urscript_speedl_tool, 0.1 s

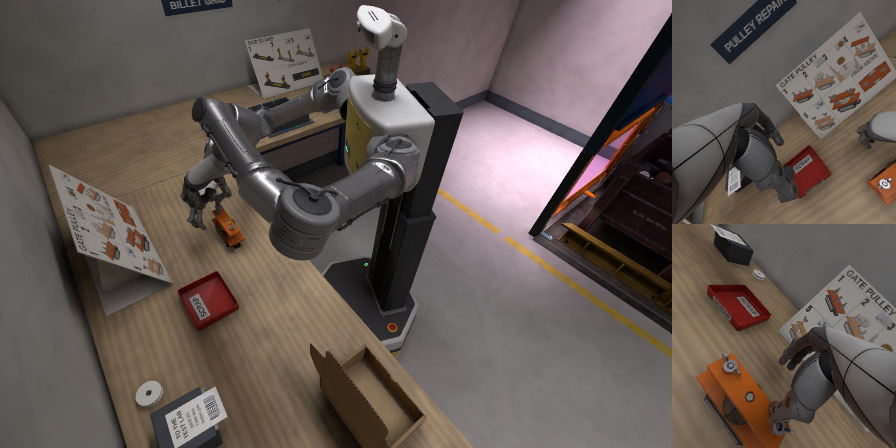R -381 836 819, 0 100 1, -55 0 -84, 59, tips 13 14 133, 25 89 135, 6 89 135, -11 43 71. L -298 621 664, 0 100 1, 86 0 51, 22, tips 15 -24 122, 17 -77 124, 7 -47 80, -11 -43 72. Base. Camera 938, 3 72 70, 100 -4 0

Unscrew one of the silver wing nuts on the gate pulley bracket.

speedl(in_tool([-0.080, -0.107, 0.001, 0.00, 0.00, 0.00]), a=5) # right
rq_move(110) # right
set_thumb([-0.003, 0.002, 0.009]) # right
set_index([0.000, 0.000, 0.000]) # right
set_middle([0.000, 0.000, 0.000]) # right
set_ring([0.000, 0.000, 0.000]) # right
speedl(in_tool([0.000, 0.004, -0.002, 0.00, 0.00, 0.00]), a=5) # left
rq_move(201) # left
set_thumb([0.000, 0.000, 0.000]) # left
set_index([0.000, 0.000, 0.000]) # left
set_middle([0.000, 0.000, 0.000]) # left
set_ring([0.000, 0.000, 0.000]) # left
set_base([0.000, 0.000, 0.00])
